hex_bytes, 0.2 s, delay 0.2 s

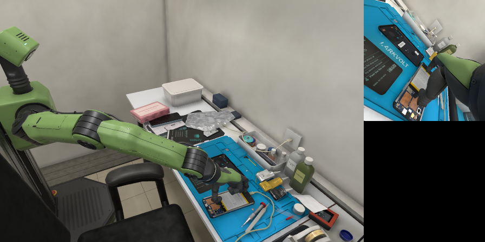R 149 618 469, 18 97 -16, 87 -8 49, 66, tips 14 13 110, 16 80 110, 3 107 124, -10 40 66. Camera 1393, 0 56 83, 100 1 0

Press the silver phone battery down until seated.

8008008008008008004E8800800800800800800800800800800800800
